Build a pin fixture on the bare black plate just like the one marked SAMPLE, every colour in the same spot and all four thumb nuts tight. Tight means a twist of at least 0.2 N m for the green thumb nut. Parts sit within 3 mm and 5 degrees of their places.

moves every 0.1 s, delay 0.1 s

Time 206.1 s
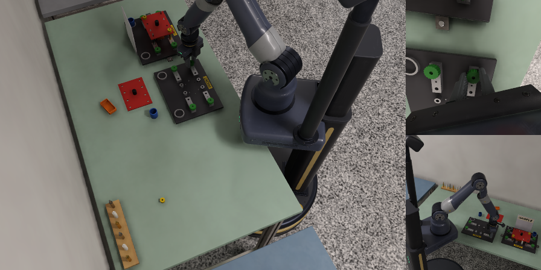C560 R491820526500600499569500572025e519684505

R500500499500543500500
R500499499500552500500
R500499499500554500500
R500499499500553500500
R500500499500554500500
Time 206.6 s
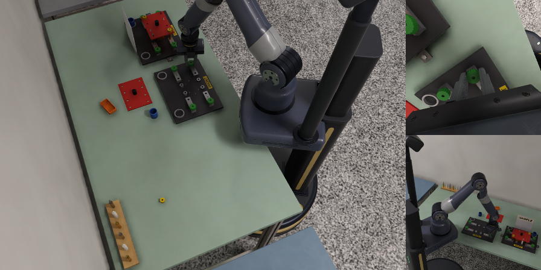C560 R491820526500600499600500498025e519684505

R500500499500555500500
R500500499500554500500
R500500499500554500500
R500499499500554500500
R499500499500554500500
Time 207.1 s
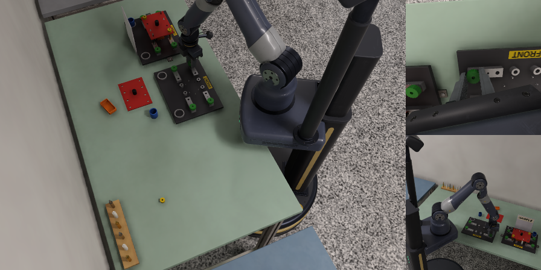C560 R491820526501600500542499409025e519684504

R499500499500554501500
R500500500500555501500
R502500500500550500500
R502500499500532500500
R501499499500512500500
